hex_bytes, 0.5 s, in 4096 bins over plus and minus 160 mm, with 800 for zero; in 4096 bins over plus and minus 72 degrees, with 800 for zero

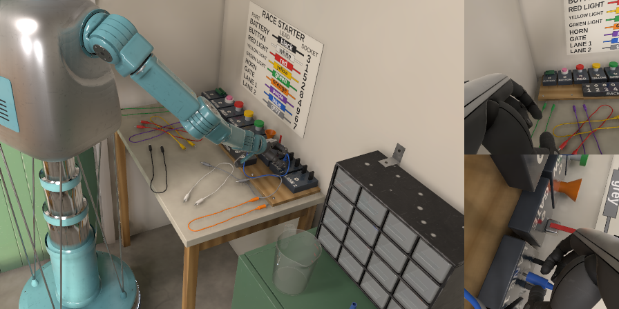R 285 929 1300, 82 55 -19, 23 0 97, 11, tips 18 29 106, 17 65 108, 7 44 73. L -380 696 1531, 42 86 -28, -57 1 -82, 12, tips 17 -28 107, 17 -66 108, 6 -44 74. Base. Camera 994, 5 58 82, 100 -9 0

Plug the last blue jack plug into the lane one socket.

7F28067F97FF80C804F4E80184380080F7C18017F37FF804800800800800800800DEF800800800800800800800800800800800800
